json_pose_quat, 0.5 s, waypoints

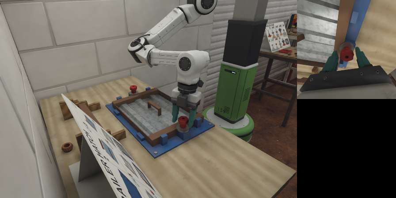R 675 272 77, 11 3 -99, -41 91 -2, 54. Base. Camera 1095 696 493, -47 -74 -48, -83 55 -4
{"arm": {"position": [0.675, 0.272, 0.077], "rotation": [0.058, -0.210, 0.976, 0.003], "gripper": 0.054}, "base": [0.000, 0.000, 0.000]}

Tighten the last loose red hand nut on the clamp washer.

{"arm": {"rotation": [-0.004, -0.246, 0.969, -0.001]}}
